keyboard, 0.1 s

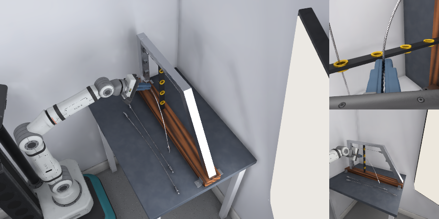R -85 1049 1007, 80 42 43, -37 91 -20, 2. Base. Camera 1322, 0 77 64, 100 1 0

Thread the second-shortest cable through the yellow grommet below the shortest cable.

> d10 f2 w3 l1 x2
